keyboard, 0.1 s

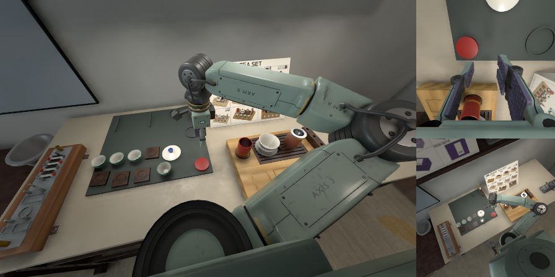R -25 402 340, 1 100 0, -20 0 98, 40. Base. Head -11 50. Camera 529, 0 77 64, 100 0 0

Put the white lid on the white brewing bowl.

> a23 f5 w1 x4
